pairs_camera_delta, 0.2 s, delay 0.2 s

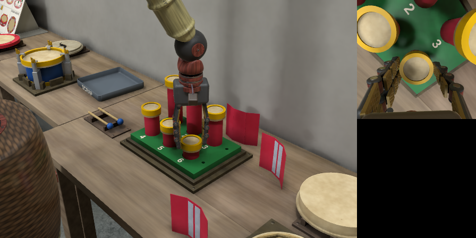R 36 55 1181, 2 87 50, 100 -6 6, 60. Base. Camera 732, -2 -87 -50

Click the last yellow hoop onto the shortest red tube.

position x=+1 y=+1 z=+1 rotation rx=+0.0 ry=+0.2 rz=-0.2 grip=+11 | base forward=+0 left=+0 turn_left=+0.0
